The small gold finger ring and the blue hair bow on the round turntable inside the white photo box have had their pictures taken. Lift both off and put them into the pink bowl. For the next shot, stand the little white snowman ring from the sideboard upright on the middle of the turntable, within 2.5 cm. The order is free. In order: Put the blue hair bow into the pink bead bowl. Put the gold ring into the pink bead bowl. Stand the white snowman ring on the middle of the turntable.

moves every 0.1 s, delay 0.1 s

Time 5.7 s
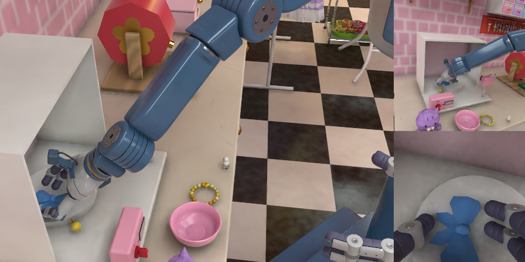C540 R428675409428568513497479598048t500467645i512532647m488532647e526590447 L547603341418506557557492582126t500575645i512426647m488426647e645540342

Rt500501500i500499500m500499500
Rt500512500i500488500m500488500
hold
Rt500512500i500488500m500488500
Rt500502499i500498499m500498499
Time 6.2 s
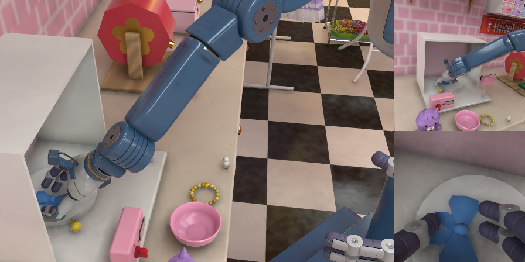C540 R428676409428568513497479598032t500475646i512525647m488525647e526590447 L547603341418506557557492582126t500575645i512426647m488426647e645540342

Rt500504498i500498499m500497499
Rt500506497i500497498m500496498
R512497510
R512493510t500506499i500495499m500494499
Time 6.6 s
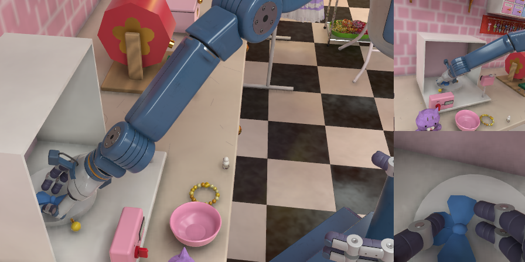C540 R428676409428568513497478598028t500477645i512522646m488523647e526590447 L547603341418506557557492582126t500575645i512426647m488426647e645540342

R515488509
R518484508t500502500i500500501m500495499
R519485508501499500500
R517490508t500503499i500500501m500494498
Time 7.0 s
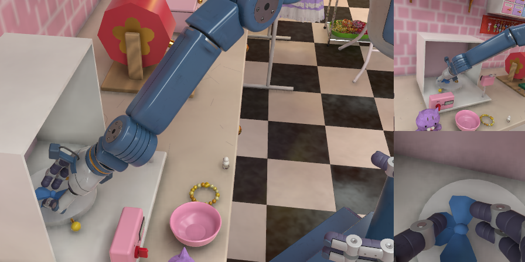C540 R429671408427567512497479598025t500479645i512518645m488524647e527583446 L547603341418506557557492582126t500575645i512426647m488426647e645540342

R514495508501500499500i500499500
hold
hold
hold
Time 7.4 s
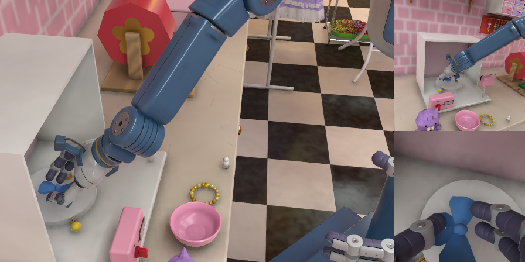C540 R432667408427568512496479598025t500479645i512519646m488523646e527577446 L547603341418506557557492582126t500575645i512426647m488426647e645540342

hold
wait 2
R507499507
hold
hold
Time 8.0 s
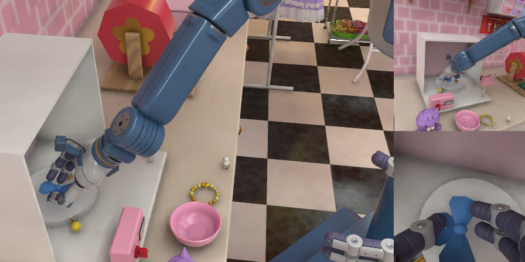C540 R432667408427568512496479598025t500479645i512519646m488523646e527576446 L547603341418506557557492582126t500575645i512426647m488426647e645540342

R507499506
R510496505500499501500
R515494506500497501500
R523492507500493500500
R530490507500490500500
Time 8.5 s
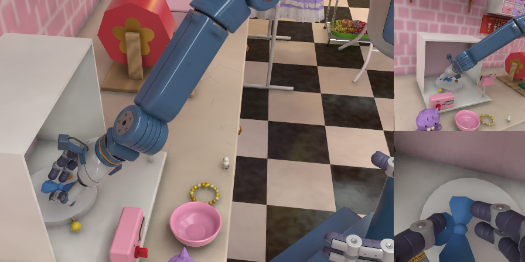C540 R434667409427567511494479598025t500479645i512519646m488523646e528573446 L547603341418506557557492582126t500575645i512426647m488426647e645540342

R537488507500488500500
R543488507500486499500
R548488507501483498500t500504499m500494499
R551489507501482498500t500505499i500498499
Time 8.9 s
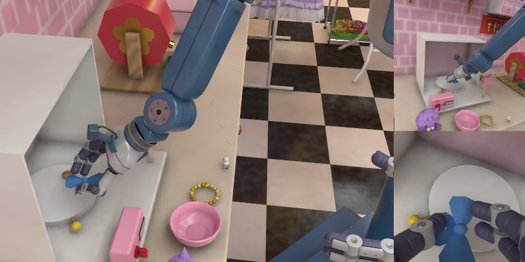C540 R448663409427568498477479595025t500479645i512519646m488523646e533557446 L547603341418506557557492582126t500575645i512426647m488426647e645540342

R551491506502481499500t500506499i500497499m500493499
R548493504502481499500t500507498i500497499m500492498
R544496501501481499500t500507498i500497499m500491497
R539498498500481499500t500507497m500490497
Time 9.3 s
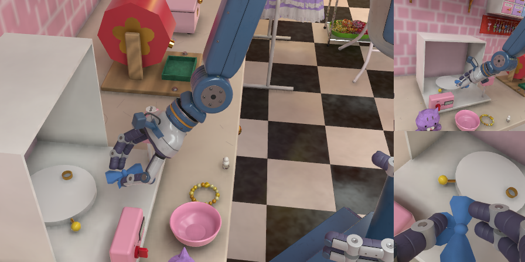C540 R468659410431570480453478585023t500480645i512517645m488523647e542544445 L547603341418506557557492582126t500575645i512426647m488426647e645540342

R535501494500481499500t500508497i500497499m500489497
R532504490500481499500
R530505487500481499500
R529507485499481499500
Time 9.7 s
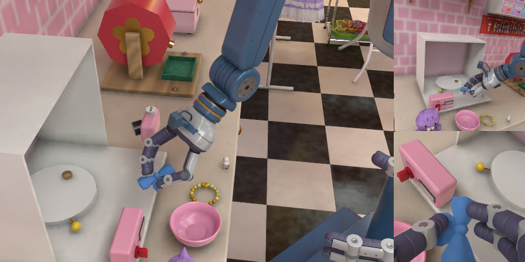C540 R484660406441571460429478567020t500481644i512514645m488522646e547541443 L547603341418506557557492582126t500575645i512426647m488426647e645540342

R528508484499481499500
R528510483499481499500
R525513484499482499500
R522518486499484499500
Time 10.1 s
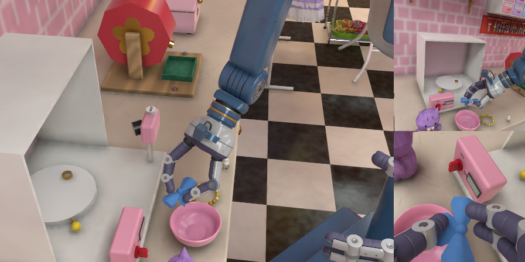C540 R495664399454571446414479546019t500481644i512514644m488521646e547544441 L547603341418506557557492582126t500575645i512426647m488426647e645540342

R514524492499490499500
R507527496t500504499i500502501m500492498
R503525500
R503519501
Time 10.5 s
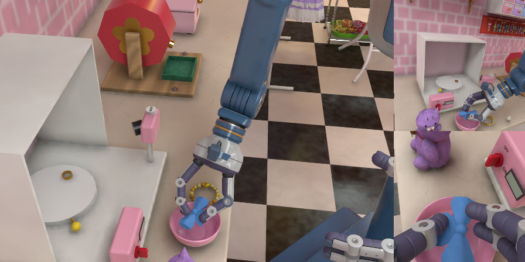C540 R499672396462571441409480536020t500481644i512514644m488521646e543551439 L547603341418506557557492582126t500575645i512426647m488426647e645540342

R503510501
Rt500502500i500502501m500494499
hold
R502499501
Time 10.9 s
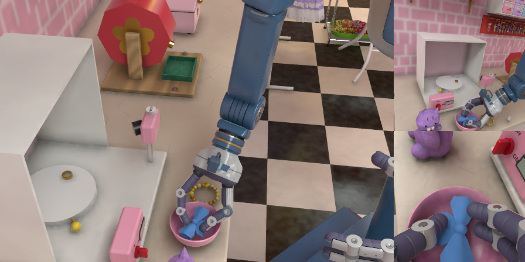C540 R500678396462571441409481536021t500480645i512516645m488521647e541556439 L547603341418506557557492582126t500575645i512426647m488426647e645540342

Rm500496499
Rt500501500i500499500m500499500
Rt500499500i500501500m500501500
Rt500497500i500503500m500503500
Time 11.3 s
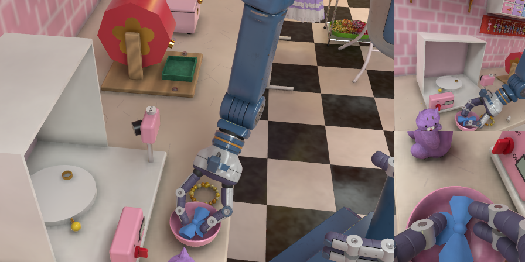C540 R499678396462571441409481536023t500479646i512517646m488522647e541556439 L547603341418506557557492582126t500575645i512426647m488426647e645540342

Rt500495500i500505500m500505500
Rt500494499i500509500m500506499
Rm500503499
Rt500498500
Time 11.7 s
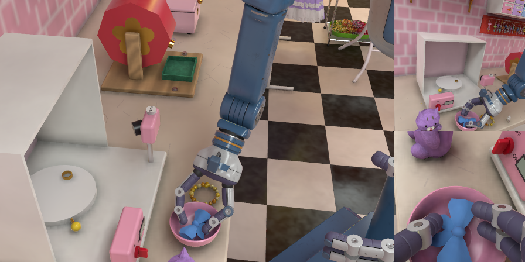C540 R499678396462571441409481536033t500474646i512521646m488526647e541556439 L547603341418506557557492582126t500575645i512426647m488426647e645540342

R502498500
R502493500
R503486501
R505478504i500501501
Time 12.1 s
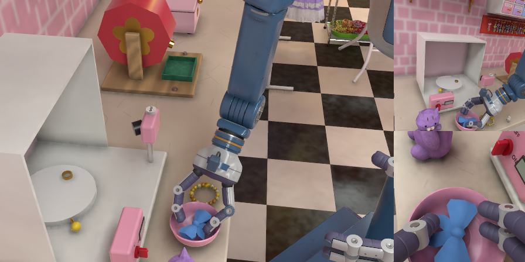C540 R499676396462571441409481536038t500472646i512526646m488527646e542554439 L547603341418506557557492582126t500575645i512426647m488426647e645540342

R506473506
R506476506
R506483505
R504491503
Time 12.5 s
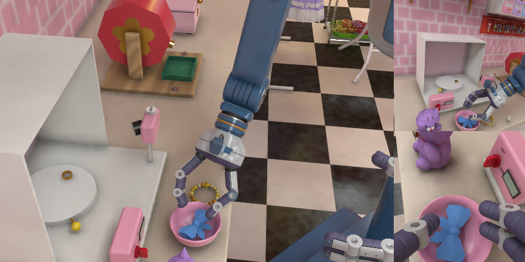C540 R501668397462571441409480536038t500472646i512527647m488527646e546547440 L547603341418506557557492582126t500575645i512426647m488426647e645540342

hold
hold
hold
hold
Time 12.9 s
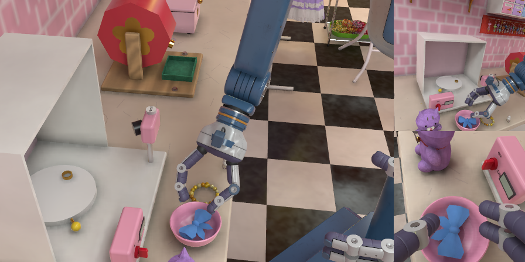C540 R501665398462571441409481536038t500472646i512527647m488527646e547545441 L547603341418506557557492582126t500575645i512426647m488426647e645540342

hold
R503499500
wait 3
Rt500498501i500502500m500502501
Rt500486504i500513503m500513504
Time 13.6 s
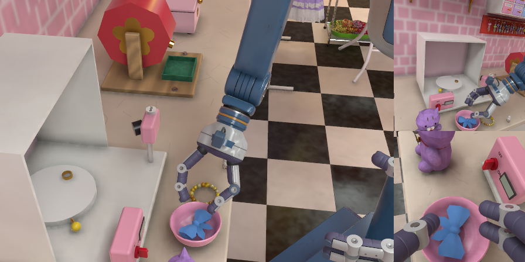C540 R501665398462571441409481536038t500472646i512527647m488527646e547545440 L547603341418506557557492582126t500575645i512426647m488426647e645540342

Rt500472504i500529503m500530504
Rt500460500i500540500m500536501
Rt500465496m500533497
Ri500521496m500521496
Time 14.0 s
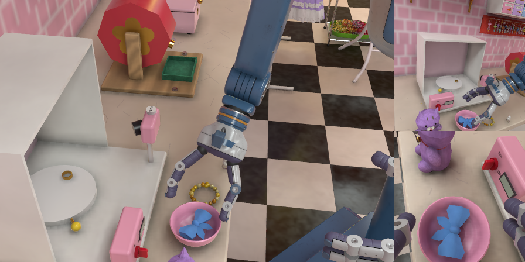C540 R501665398462571441409481536103t500439650i512560650m488559650e547545440 L547603341418506557557492582126t500575645i512426647m488426647e645540342

hold
hold
Rt500500499
R500498502500501500500t500512500i500489500m500489500
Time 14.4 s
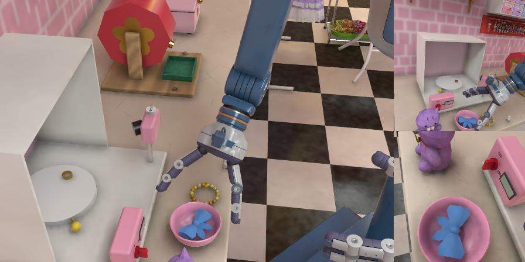C540 R501665398462571441409481536126t500425646i512573647m488574647e547545440 L547603341418506557557492582126t500575645i512426647m488426647e645540342

R495496503500504500500
R488493506501509500500t500511499i500490499m500490499
R481491508502513500500t500508499i500490499m500491499
R476488509502516500500t500506499i500490499m500490499
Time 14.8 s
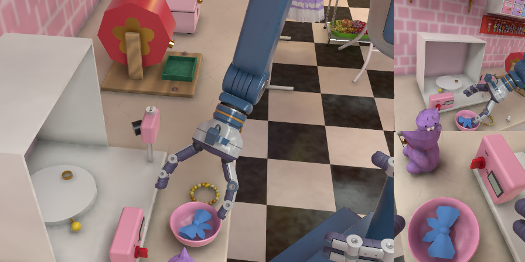C540 R496663400455572446413480545104t500439645i512560647m488560647e547543442 L547603341418506557557492582126t500575645i512426647m488426647e645540342

R473487510502518501500t500506500i500488500m500489500
R472485510503519501500t500506500i500488500m500489500
R472484512503519500500t500507500i500487495m500488496
R474482514502519500500t500508500i500488491m500489493
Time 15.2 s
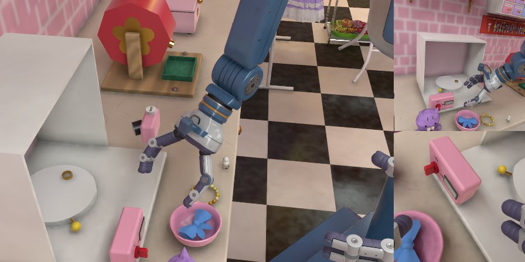C540 R485659404445573460426478563085t500445645i512547646m488548647e548540443 L547603341418506557557492582126t500575645i512426647m488426647e645540342

R474479517501519500500t500508500i500487485m500487486
R475481519501519500500t500508497i500489488m500488487
R473483520500519499500t500509493i500489493m500489491
R472489520500520499500t500509490i500492498m500491496
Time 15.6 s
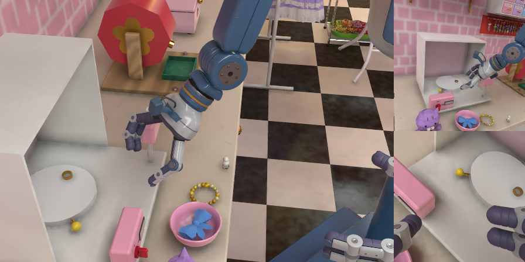C540 R473651411437574477445478581058t500455644i512530632m488531633e547536447 L547603341418506557557492582126t500575645i512426647m488426647e645540342

R470496518499519499500t500513487m500496499
R467506517499519499500t500511490m500496500
R463514517499519499500t500509494
R462523517500519500500t500506498
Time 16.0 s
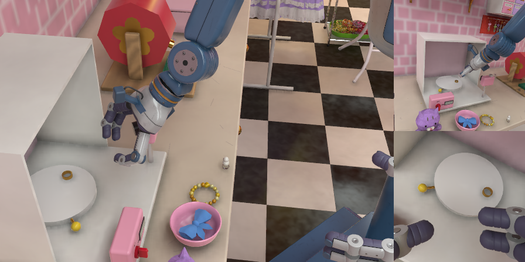C540 R456652418435576495471481594036t500471629i512524631m488525631e536541453 L547603341418506557557492582126t500575645i512426647m488426647e645540342

R462528517501518501500t500500502
R464532518501517501500t500503501
R470532518502515501500t500502500
R477528517502512502500t500503499
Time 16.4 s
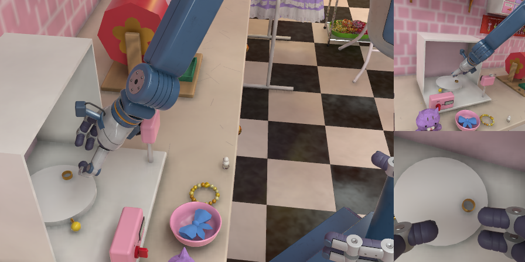C540 R441662423436576510492481598033t500473630i512524631m488524631e528554453 L547603341418506557557492582126t500575645i512426647m488426647e645540342

R486520515502508502500
R495511511501505502500
R501503507
hold
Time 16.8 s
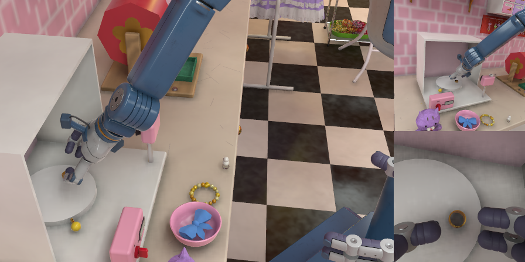C540 R435670427436575518502479598031t500475630i512524631m488524631e523568453 L547603341418506557557492582126t500575645i512426647m488426647e645540342

hold
hold
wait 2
R502498504
hold
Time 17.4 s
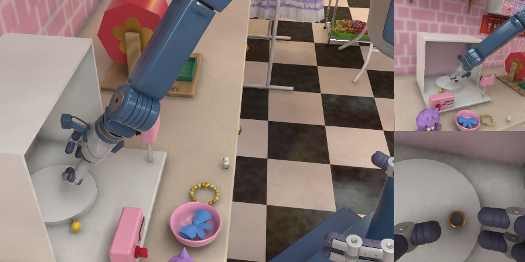C540 R435670427436575518502478598031t500475630i512524631m488524631e523568453 L547603341418506557557492582126t500575645i512426647m488426647e645540342

hold
hold
R499503505
R495509506
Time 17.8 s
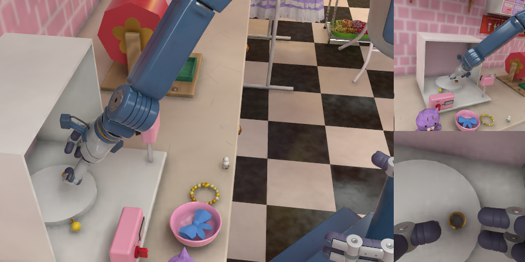C540 R434670427436575518502478598031t500475630i512524631m488524631e523568453 L547603341418506557557492582126t500575645i512426647m488426647e645540342

R493515508
R494516508
R498514507
R502509505
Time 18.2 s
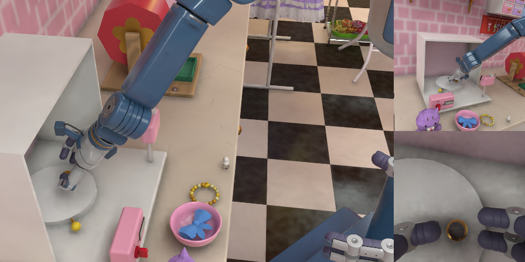C540 R430676428436575518502478598031t500475630i512524631m488524631e521576454 L547603341418506557557492582126t500575645i512426647m488426647e645540342

hold
R506500505
hold
hold
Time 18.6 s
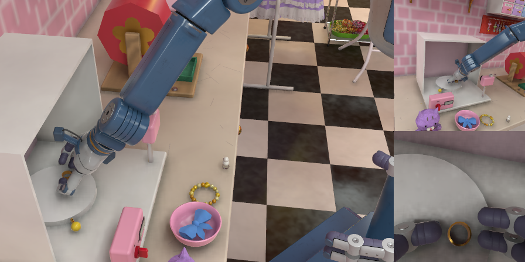C540 R430679428436575518502479598031t500476629i512524631m488524631e521580454 L547603341418506557557492582126t500575645i512426647m488426647e645540342

Rt500503501i500495500m500495500
R505499506
Rt500504500i500495500m500495500
Rt500503500i500495500m500495500
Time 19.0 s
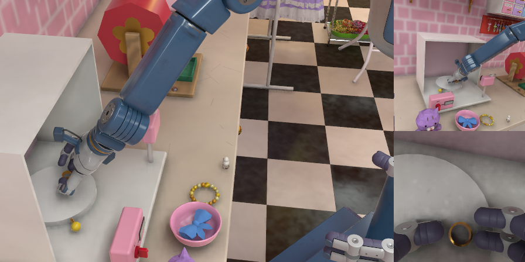C540 R429679428436575517502479598025t500478630i512520631m488520631e521580454 L547603341418506557557492582126t500575645i512426647m488426647e645540342

Rt500503500i500495500m500495500
Rt500503500i500495500m500495500
Rt500503500i500495500m500495500
Rt500504500i500495500m500495500
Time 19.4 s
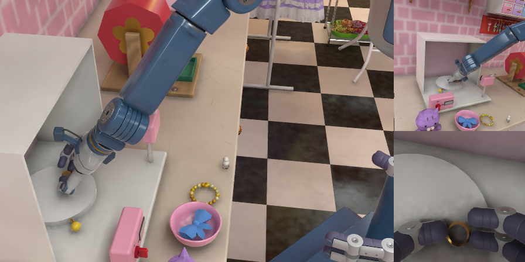C540 R429679428436575518502479598017t500481630i512515631m488516631e521580454 L547603341418506557557492582126t500575645i512426647m488426647e645540342

Rt500499500i500495500m500499500
Ri500495500
Rt500498499i500495500m500500499
Ri500495500
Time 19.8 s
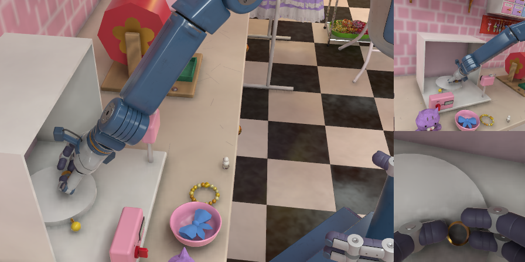C540 R429679428436575518502479598014t500481630i512509631m488516631e521580454 L547603341418506557557492582126t500575645i512426647m488426647e645540342

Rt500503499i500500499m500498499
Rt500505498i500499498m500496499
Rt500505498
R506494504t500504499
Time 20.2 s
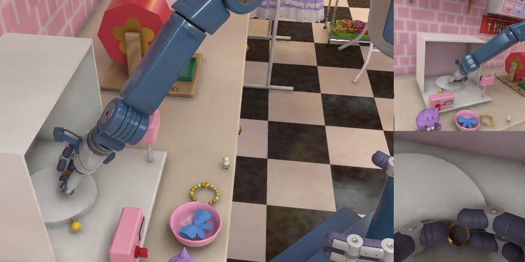C540 R429679428436575518502479598011t500483629i512506630m488516630e521580454 L547603341418506557557492582126t500575645i512426647m488426647e645540342

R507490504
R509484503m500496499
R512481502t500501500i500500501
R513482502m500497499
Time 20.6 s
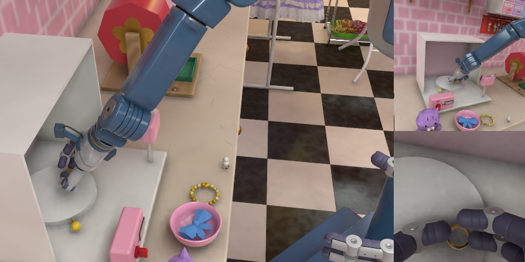C540 R431675428436575518502479598009t500484629i512506629m488515630e521574454 L547603341418506557557492582126t500575645i512426647m488426647e645540342

R512486502
R508492503t500503499i500499500m500497499
R505496504
hold
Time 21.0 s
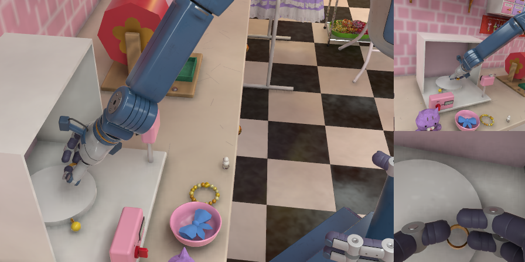C540 R434672427436575518502479598009t500484630i512506630m488514630e522570453 L547603341418506557557492582126t500575645i512426647m488426647e645540342

hold
R509493499500497501500
R516488494500494501500
R524482487500490501500
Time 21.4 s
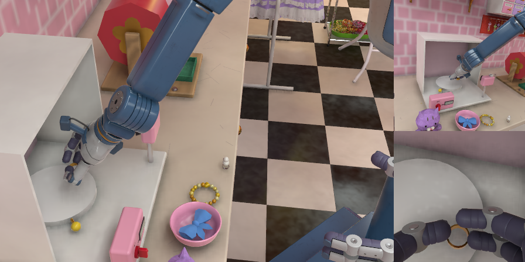C540 R435670426435575516499479598009t500484630i512505630m488514631e523569453 L547603341418506557557492582126t500575645i512426647m488426647e645540342

R531478484500487501500
R536477483500484501500
R539481486500483500500
R539486488500482499500
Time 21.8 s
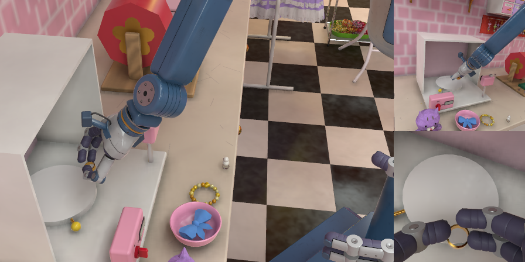C540 R449661417433574500477479595009t500484630i512505630m488514631e531552450 L547603341418506557557492582126t500575645i512426647m488426647e645540342

R538490490500482499500t500503498
R538496490501482500500m500496499
R538501491501482500500t500504498i500499500
R538504491501482500500
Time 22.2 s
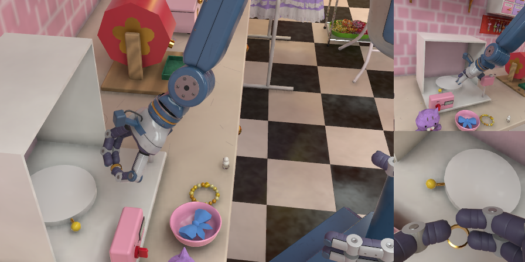C540 R461659411435574486456478587009t500484630i512505630m488514631e537546448 L547603341418506557557492582126t500575645i512426647m488426647e645540342

R537506490501481500500
R535509490501481501500m500495498
R534510490501481501500
R533511490500482500500
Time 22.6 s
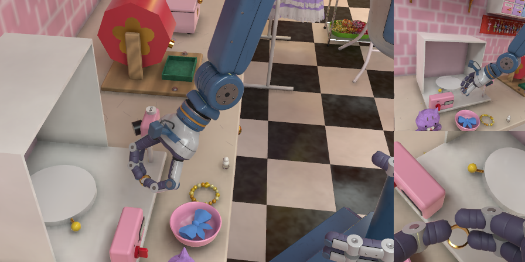C540 R475662405440574470435476572008t500484630i512505630m488514631e543544445 L547603341418506557557492582126t500575645i512426647m488426647e645540342

R532512490499482499500
R530514491499482498500
R527515493499483498500
R521517495498486499500
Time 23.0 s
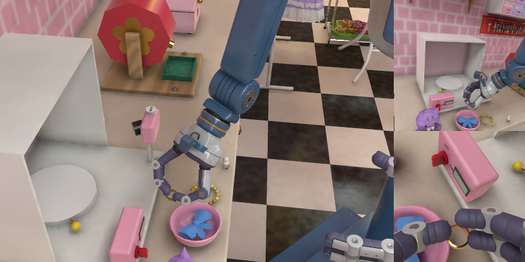C540 R488667401450575456419477554008t500484630i512504630m488514631e545546441 L547603341418506557557492582126t500575645i512426647m488426647e645540342

R515520496498490499500
R508519498499495499500t500503498m500496498
R504515500
R502508500
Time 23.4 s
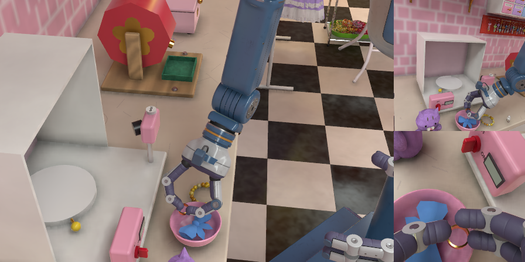C540 R493675399456575449413479544008t500484630i512504630m488514631e541552441 L547603341418506557557492582126t500575645i512426647m488426647e645540342

R502502500m500496499
hold
hold
R502499501
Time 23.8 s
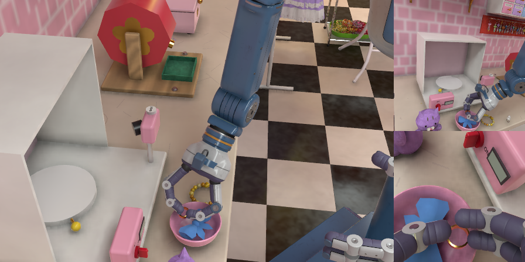C540 R493677399457574449413479544008t500484630i512504630m488514631e540554441 L547603341418506557557492582126t500575645i512426647m488426647e645540342

hold
hold
R503499501
hold
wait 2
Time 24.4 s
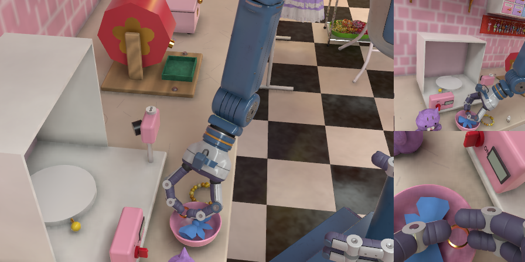C540 R493677399457574449413479544008t500484630i512504630m488514631e540554441 L547603341418506557557492582126t500575645i512426647m488426647e645540342

Rt500501499m500498499
Rt500499500m500499500
Rt500498500i500502500m500502500
Rt500496500i500505500m500505500
Rt500491499i500515500m500510499
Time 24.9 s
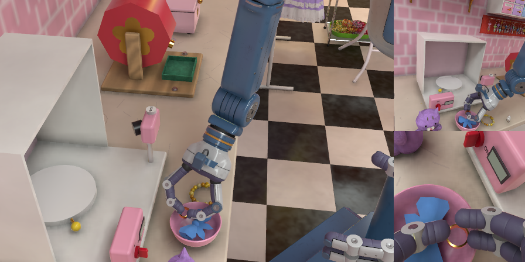C540 R493677399457574449413479544009t500483630i512505630m488514631e540554441 L547603341418506557557492582126t500575645i512426647m488426647e645540342

Rt500495500i500514501m500506500
Rt500498500i500511501m500503500
Rt500501500
hold
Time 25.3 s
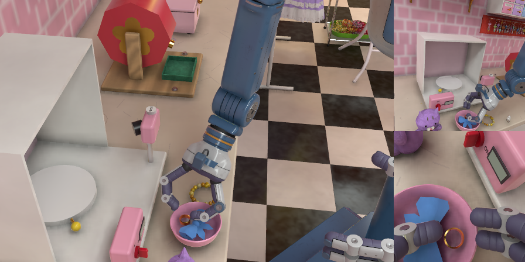C540 R493677399457574449413479544026t500477630i512518630m488522631e540554441 L547603341418506557557492582126t500575645i512426647m488426647e645540342

hold
R503497501i500501500
R504493502
R505487504
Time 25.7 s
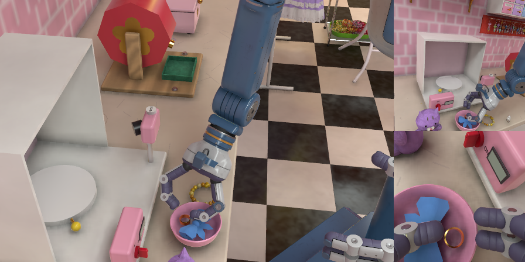C540 R493676399457575449413479544026t500478630i512521631m488522631e540553441 L547603341418506557557492582126t500575645i512426647m488426647e645540342

R506482506
R507482506
R506485505
R504490503
